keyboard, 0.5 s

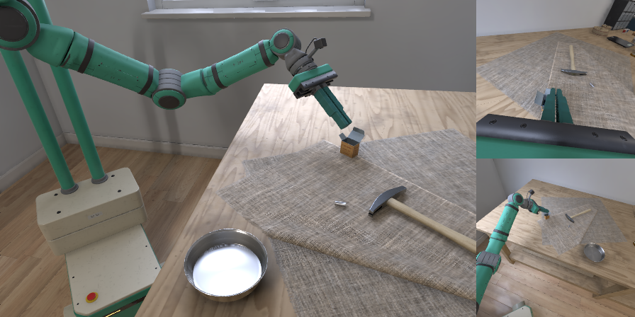R 252 416 775, 49 59 -64, -80 0 -60, 4. Camera 519, -3 55 83, 100 6 0

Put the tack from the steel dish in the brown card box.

> d12 f11 w3 x4
